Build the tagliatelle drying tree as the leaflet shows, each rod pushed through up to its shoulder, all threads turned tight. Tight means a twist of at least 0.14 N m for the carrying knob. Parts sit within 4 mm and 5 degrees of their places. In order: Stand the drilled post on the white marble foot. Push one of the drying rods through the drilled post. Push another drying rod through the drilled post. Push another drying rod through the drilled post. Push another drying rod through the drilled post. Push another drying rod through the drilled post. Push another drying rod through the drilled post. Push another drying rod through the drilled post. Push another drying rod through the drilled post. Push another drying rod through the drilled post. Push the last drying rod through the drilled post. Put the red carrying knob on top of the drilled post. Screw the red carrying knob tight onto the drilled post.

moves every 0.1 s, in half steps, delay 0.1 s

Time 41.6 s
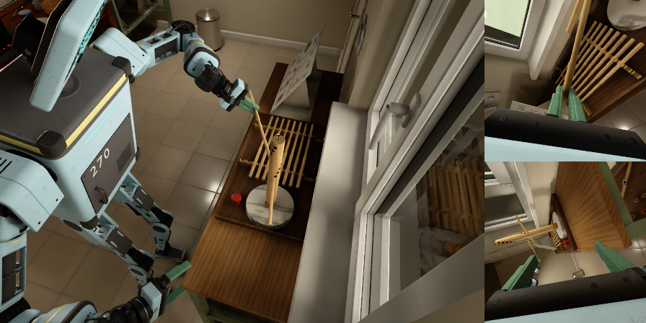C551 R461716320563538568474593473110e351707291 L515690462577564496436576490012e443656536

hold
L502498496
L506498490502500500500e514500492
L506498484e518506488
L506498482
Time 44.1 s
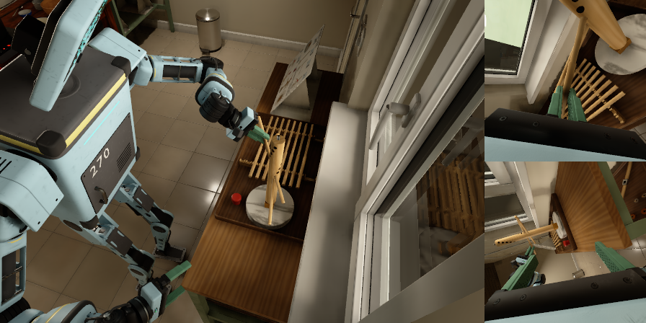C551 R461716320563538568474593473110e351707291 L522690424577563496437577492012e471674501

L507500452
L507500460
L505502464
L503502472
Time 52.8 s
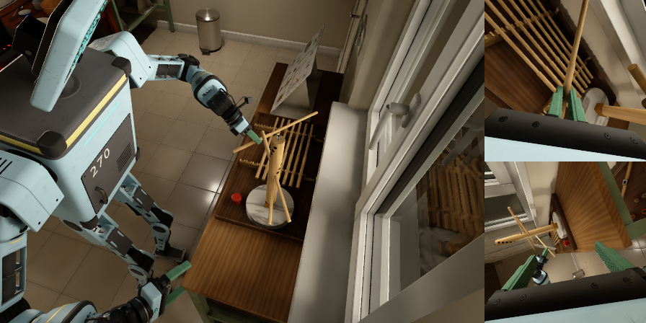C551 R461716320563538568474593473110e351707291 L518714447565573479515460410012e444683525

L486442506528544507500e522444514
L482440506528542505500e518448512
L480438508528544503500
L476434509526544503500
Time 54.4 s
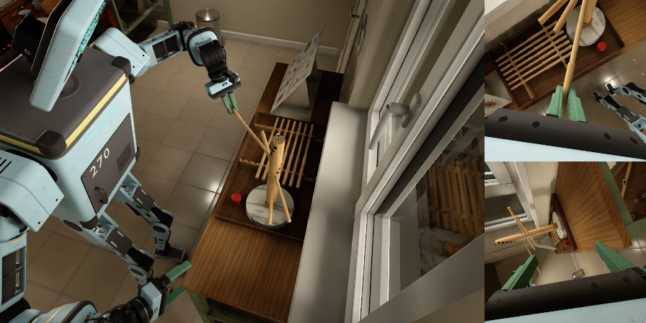C551 R461716320563538568474593473110e351707291 L494685455530593477413517453012e445656535

hold
hold
L504498494502500500500
L508498490
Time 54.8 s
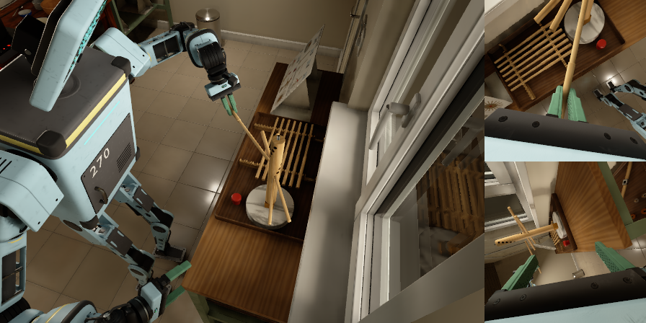C551 R461716320563538568474593473110e351707291 L493686455530593477412517455012e445656535

L512498486
L512498484
L508500484
L508500484
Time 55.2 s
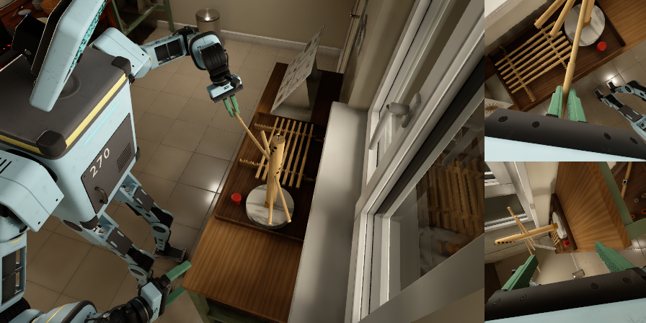C551 R461716320563538568474593473110e351707291 L496686452530593478412518455012e450659532

L508500484
L506500486
L504500492
hold
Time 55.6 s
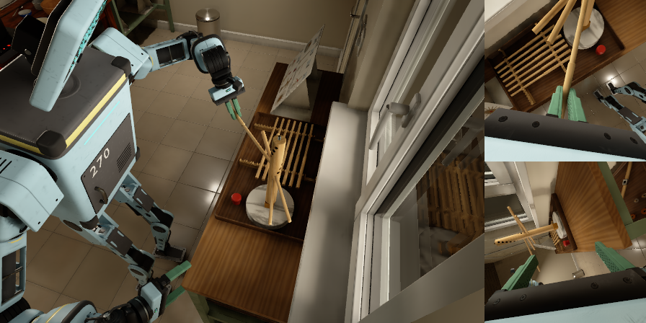C551 R461716320563538568474593473110e351707291 L497686449530593478412518455012e453662528

hold
L504500492
L510500482
L517500466
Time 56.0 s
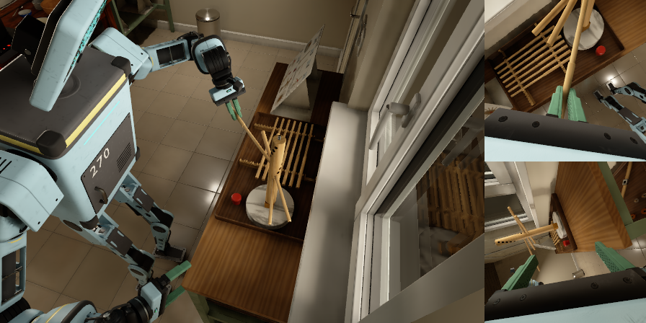C551 R461716320563538568474593473110e351707291 L498686448530593478412518455012e454662527

L523502455
L527502447
L529502445
L529502443
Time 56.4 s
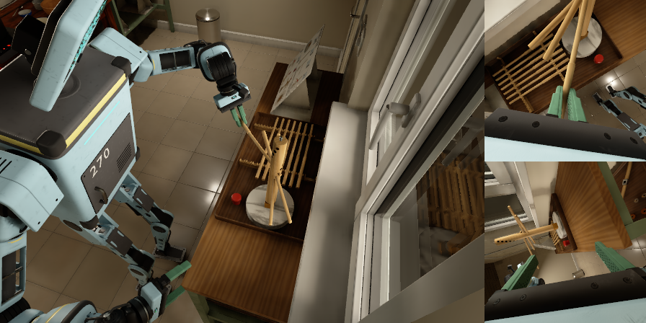C551 R461716320563538568474593473110e351707291 L502686439530593478412518455012e463667518

L529502443
L529502445
L529502443
L527502443
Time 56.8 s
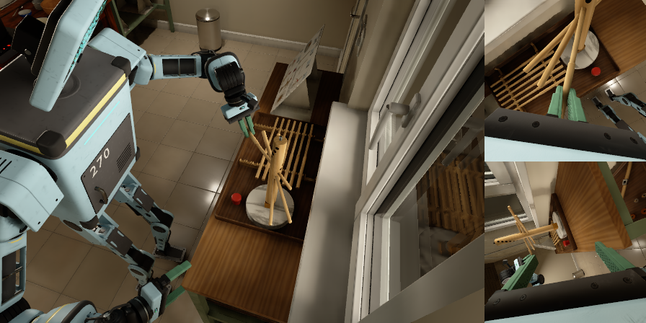C551 R461716320563538568474593473110e351707291 L509686427530593478412518455012e471670504

L527500447
L525500453
L521500456
L519500464
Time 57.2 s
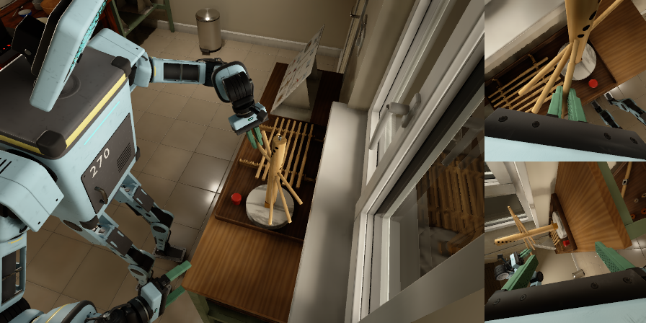C551 R461716320563538568474593473110e351707291 L515687415530593478412518455012e477670492

L517500470
L513500474
L508500480
L506500488
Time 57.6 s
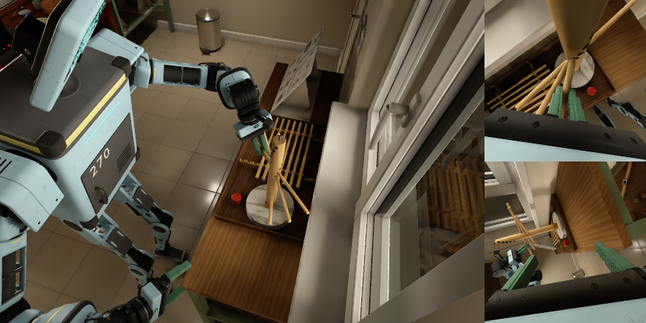C551 R461716320563538568474593473110e351707291 L519687408530593479412518455012e479669485

L504500492
hold
hold
hold
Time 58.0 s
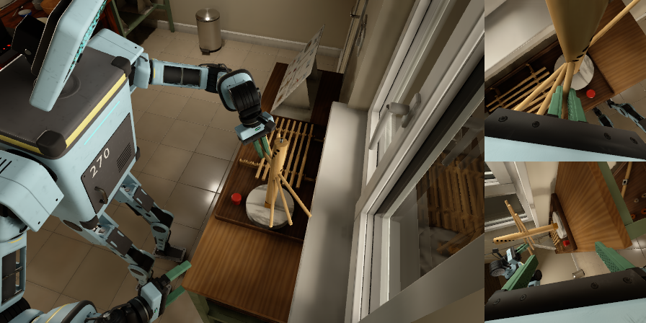C551 R461716320563538568474593473110e351707291 L519687406530593478412518455012e480669483

L498500504
L496500508
L496500508
L498500506
hold
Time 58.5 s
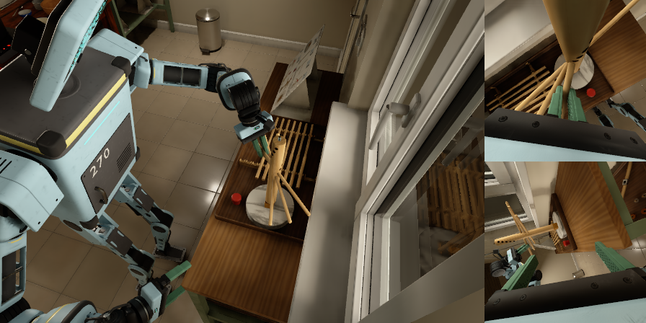C551 R461716320563538568474593473110e351707291 L519687407530593478412518455012e479669485

L500500500500500500510
hold
hold
hold
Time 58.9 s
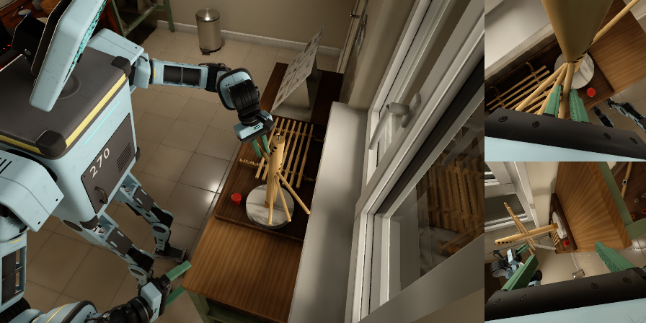C551 R461716320563538568474593473110e351707291 L519687407530593478412518455022e479670485

L500498500
L496486504
L492474506498498500500
L486470500492488502500
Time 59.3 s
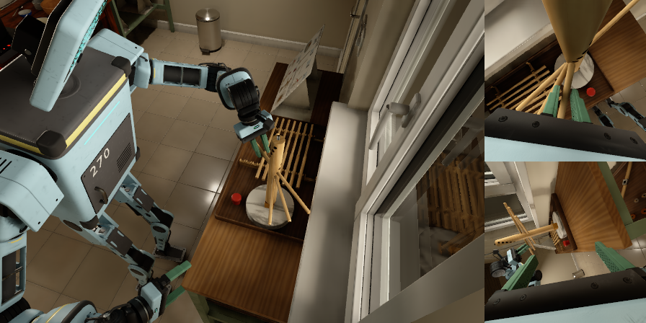C551 R461716320563538568474593473110e351707291 L518686407530593478412518455022e479669485

L482474492484476504500e502486510
L478482482476466501500e500486516
L475490477472462499500e496504510
L471500475472462499500
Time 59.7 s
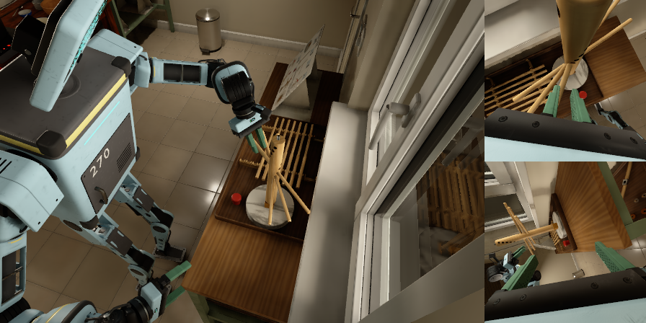C551 R461716320563538568474593473110e351707291 L515680406533590473421511440022e480666487

L473508477472460497500
L474518483474460495500
L476526487474458495500
L478532493474458497500
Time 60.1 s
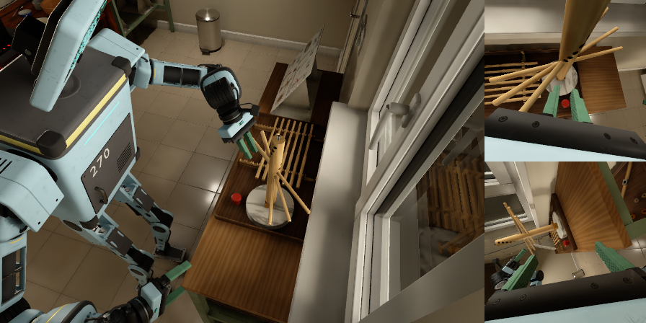C551 R461716320563538568474593473110e351707291 L509682401544583466443497418022e477673487

L480538500474458497500
L482544506476456499500
L484548512474456501500
L488552518474458503500
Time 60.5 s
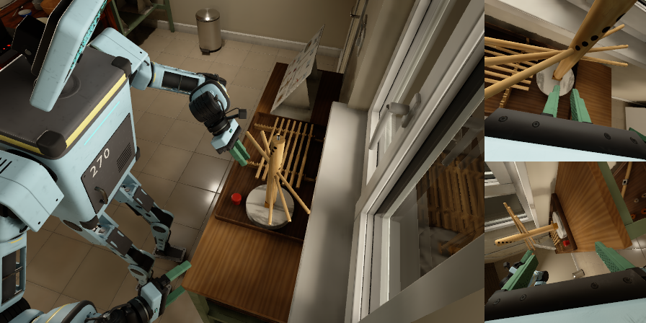C551 R461716320563538568474593473110e351707291 L504690401556576467472480406022e472684488

L489556524472458507500
L493558528470458509500
L497560530470460509500
L499560532468462509500
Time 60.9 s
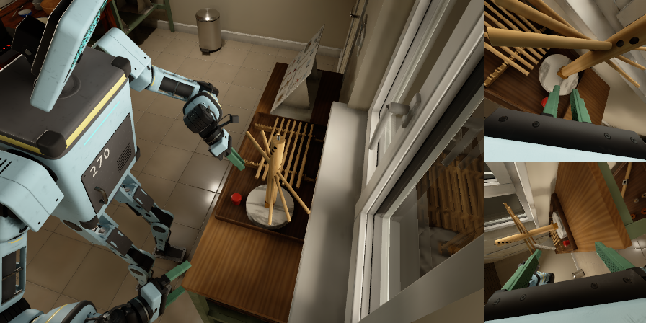C551 R461716320563538568474593473110e351707291 L502701406563572470504459409022e462695492

L503558536466462509500
L507558542466464509500
L513558544466464509500
L519558546466464507500
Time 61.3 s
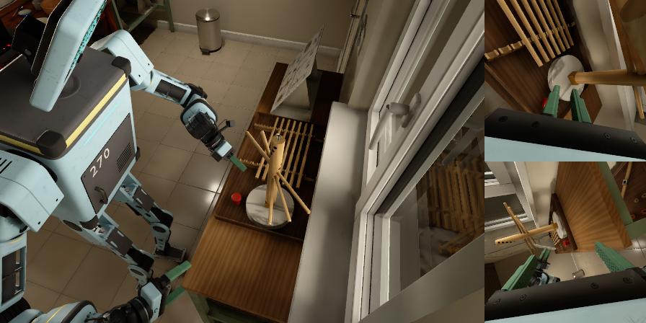C551 R461716320563538568474593473110e351707291 L502714413565569470532439428022e448704500

L523556549466464507500
L527550551468464505500
L531544549470466503500
L531538541476470503500
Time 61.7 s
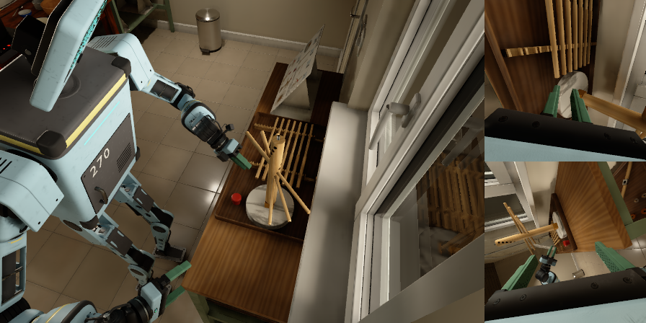C551 R461716320563538568474593473110e351707291 L507726424570566471552426457022e435708507

L527528531482476504500
L522518516490484502500
L514510506494490502500
L508504502
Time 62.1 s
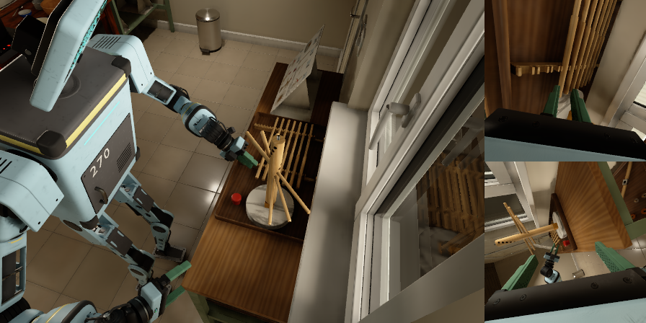C551 R461716320563538568474593473110e351707291 L513733431573564475560423478022e429711506

hold
L500500500
hold
L500502498
L504508498
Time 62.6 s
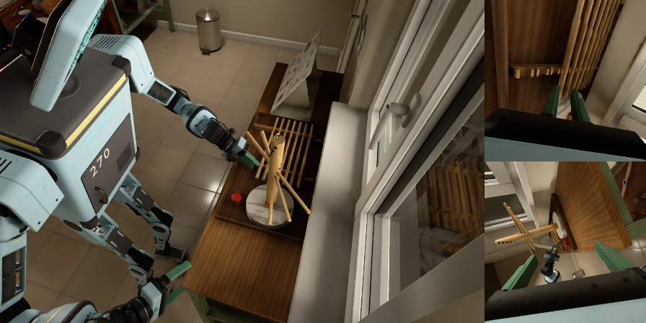C551 R461716320563538568474593473110e351707291 L514734431573564476561423481022e429712506

L508516498
L510522496e502502494
L512526494500500498500e504504492
L516524494e506504490
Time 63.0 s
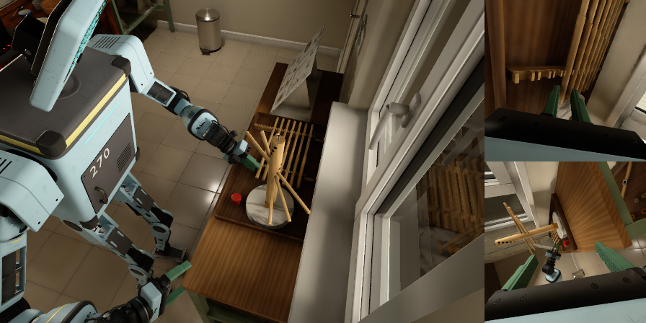C551 R461716320563538568474593473110e351707291 L516737431573564476561423481022e429712505

L516518494
L512508496
L506508498
hold
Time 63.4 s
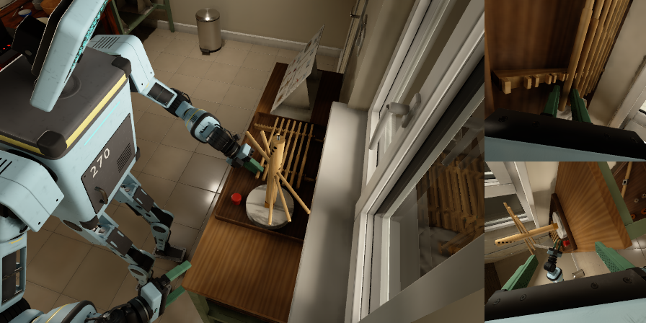C551 R461716320563538568474593473110e351707291 L519741430573563476560423481022e430713503

L502500500500500500479
hold
L500500500
hold
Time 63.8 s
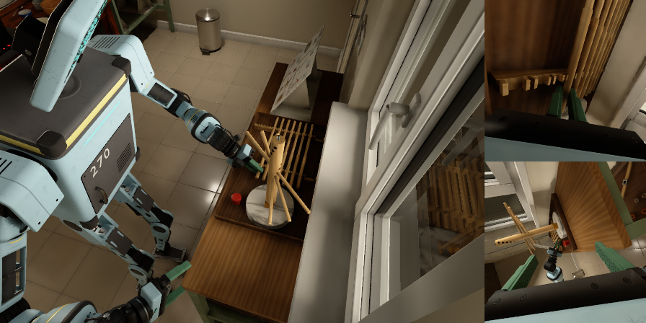C551 R461716320563538568474593473110e351707291 L520741430573563476560423481012e430713502

L500498500
L500490500
L498478500500502500500
L494472502500510500500
L490468508500522502500
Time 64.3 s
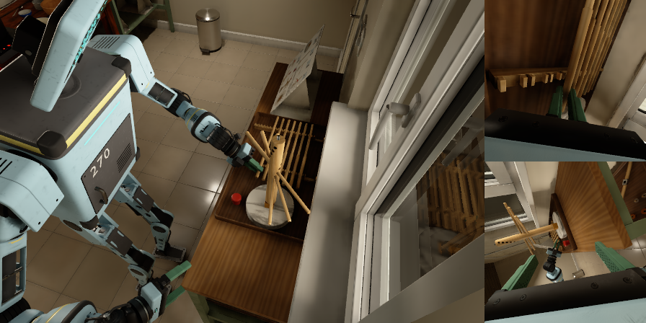C551 R461716320563538568474593473110e351707291 L519739429573563475560423480012e431713503

L482462514502532504500
L474454517502538506500e524424579
L470450519502540506500
L470448519504542508500
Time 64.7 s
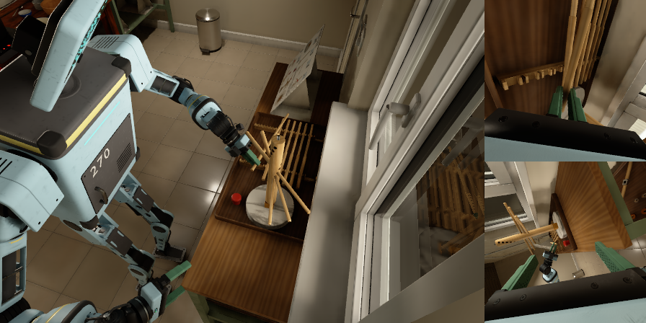C551 R461716320563537568474593473110e351707291 L515731432565565461556424467012e434702516

L470446517506540508500
L470446517506538508500
L470446517506538508500
L472444517506540508500
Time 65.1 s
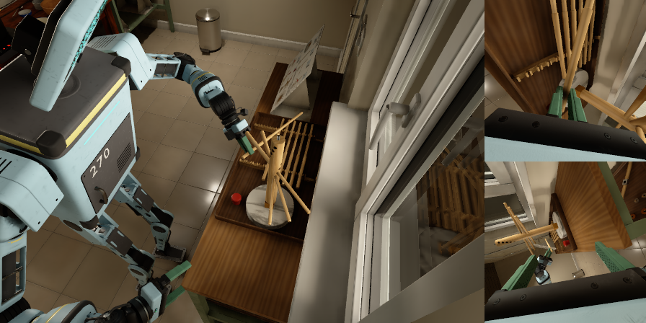C551 R461716320563538568474593473110e351707291 L509719436547570447547429448012e438683529

L470440517506540506500
L468438517506540506500
L468434517506542506500
L466428517504546504500
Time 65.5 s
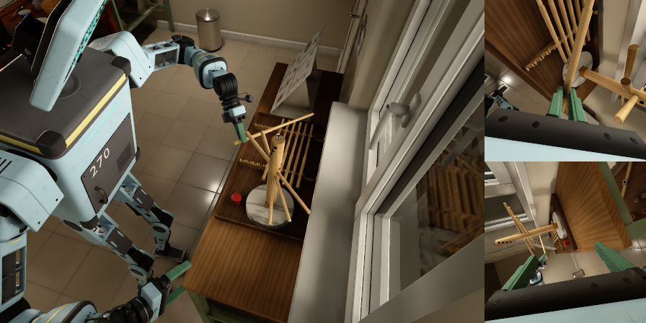C551 R461716320563538568474593473110e351707291 L502706440527575439533433433012e440668535

L464426517502548502500
L460424517500548500500
L458424517496550500500
L456426517492550502500
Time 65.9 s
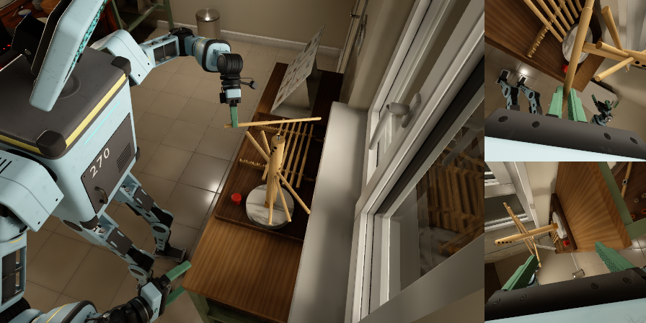C551 R461716320563538568474593473110e351707291 L494690444504576435508435424012e441661536

L450430517488552502500
L444438519486552502500
L436454521486552504500
L429472524488552506500
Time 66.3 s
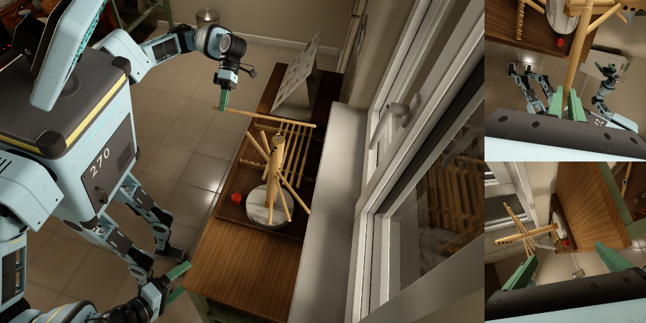C551 R461716320563538568474593473110e351707291 L483675448479571433480430432012e442659536

L427500522490548506500
L434524518494542506500
L446536515498532504500
L460538509500522502500
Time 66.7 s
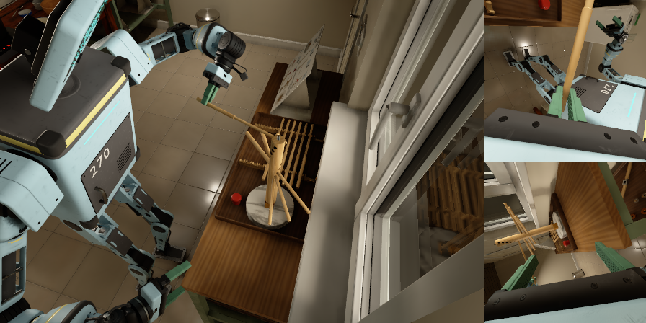C551 R461716320563538568474593473110e351707291 L468674452453565440461424448012e440659537

L478530503500514500500
L490520498500508500500
L498510498
hold
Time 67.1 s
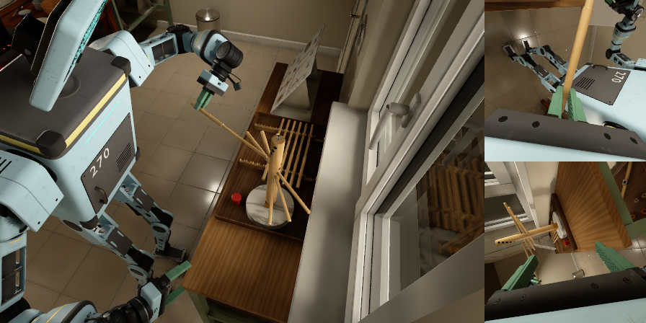C551 R461716320563538568474593473110e351707291 L462681453446564446456423453012e439661538

hold
hold
L506498496
L510498494
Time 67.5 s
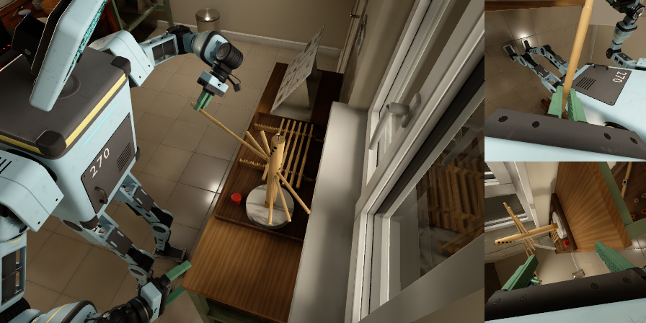C551 R461716320563538568474593473110e351707291 L462681453446564446456424453012e439661538

L514498490
L514498488500502500500
L514498488
L514500488
